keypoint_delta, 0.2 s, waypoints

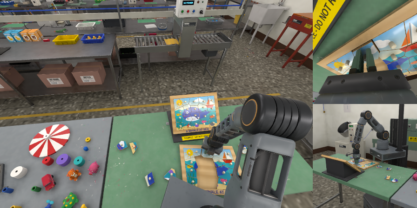R 301 737 305, 0 100 0, 91 0 -41, 11. Base. Camera 776, 0 74 68, 100 0 0

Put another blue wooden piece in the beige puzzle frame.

R503508501510499497490499505 B500500500
